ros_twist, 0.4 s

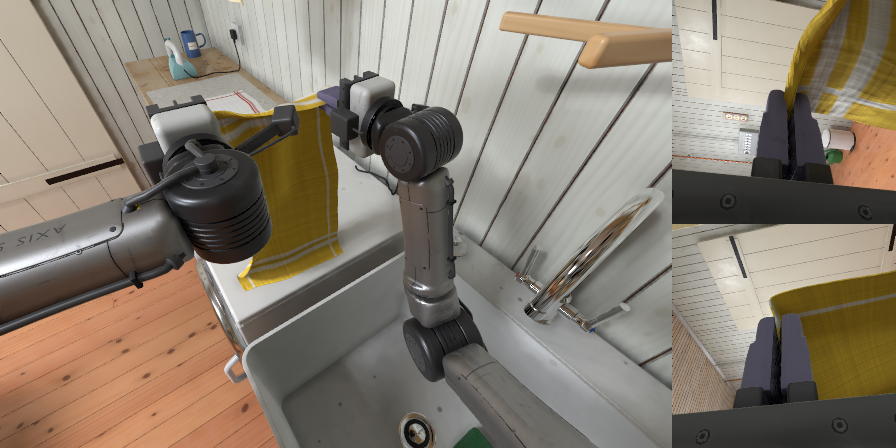R 653 -219 1240, 97 24 -2, -1 -1 -100, 3. L 618 -6 1260, 99 12 -2, -2 0 -100, 2. Base. Head -25 45. Camera 234 -34 1435, 64 -29 -71, -42 -91 0

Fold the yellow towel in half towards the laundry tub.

right_twist: {linear: {x: -0.115, y: -0.015, z: 0.100}, angular: {x: 0.10, y: -0.48, z: 0.00}}
right_gripper: {position: 0.005}
left_twist: {linear: {x: -0.115, y: -0.017, z: 0.100}, angular: {x: 0.07, y: -0.48, z: 0.00}}
left_gripper: {position: 0.001}
cmd_vel: {linear: {x: 0.000, y: 0.000}, angular: {z: 0.000}}
head: {pan: 0.00, tilt: 0.00}
